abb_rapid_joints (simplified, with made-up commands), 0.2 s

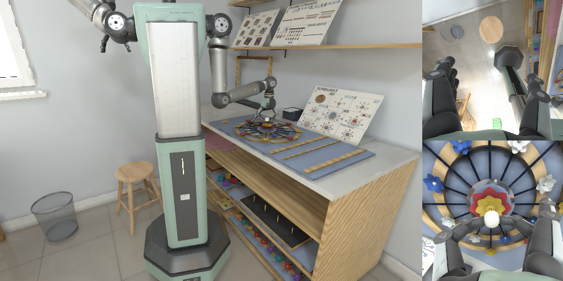R joints -10 -6 67 114 24 -107 -159, 133 -557 886, -1 1 -100, 38 93 1, 21, tips 0 -21 128, 23 87 141, 0 17 131, -23 89 140. L joints 161 52 -139 121 -83 39 -127, 411 329 1316, 0 0 -100, 0 -100 0, 126, tips 0 76 145, 23 -74 147, 0 -74 147, -23 -74 147. Torso joints 889. Base. Camera -1118 34 1308, 91 -17 -38, -19 -98 -2
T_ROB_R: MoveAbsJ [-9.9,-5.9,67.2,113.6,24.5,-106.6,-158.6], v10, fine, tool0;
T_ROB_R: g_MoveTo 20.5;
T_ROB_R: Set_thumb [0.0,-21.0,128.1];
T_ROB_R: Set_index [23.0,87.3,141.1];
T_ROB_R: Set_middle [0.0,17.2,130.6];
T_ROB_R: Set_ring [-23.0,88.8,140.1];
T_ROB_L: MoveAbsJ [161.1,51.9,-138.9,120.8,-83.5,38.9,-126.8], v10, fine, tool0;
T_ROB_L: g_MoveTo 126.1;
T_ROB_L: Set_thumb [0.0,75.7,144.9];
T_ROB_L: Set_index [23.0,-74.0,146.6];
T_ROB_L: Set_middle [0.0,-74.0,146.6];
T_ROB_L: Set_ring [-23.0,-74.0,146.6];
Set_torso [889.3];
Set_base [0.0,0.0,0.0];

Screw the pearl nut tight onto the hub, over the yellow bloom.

T_ROB_R: MoveAbsJ [-8.9,-6.2,68.7,112.3,22.4,-104.9,-158.2], v50, fine, tool0;
T_ROB_R: g_MoveTo 5.7;
T_ROB_R: Set_thumb [0.0,-18.0,127.6];
T_ROB_R: Set_middle [0.0,11.2,128.1];
T_ROB_R: Set_ring [-23.0,89.4,139.9];
